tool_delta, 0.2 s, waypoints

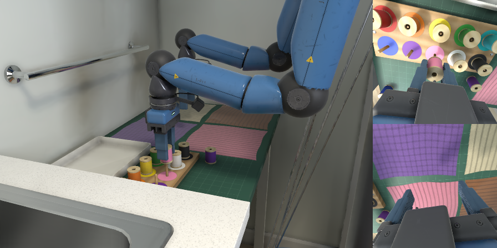R -5 324 1115, 0 100 0, 27 0 96, 94. L -63 349 741, 0 100 0, 36 0 93, 31. Base. Camera 437, -1 35 94, 100 3 0

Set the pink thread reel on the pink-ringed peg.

L500500504500500499496 B500500500
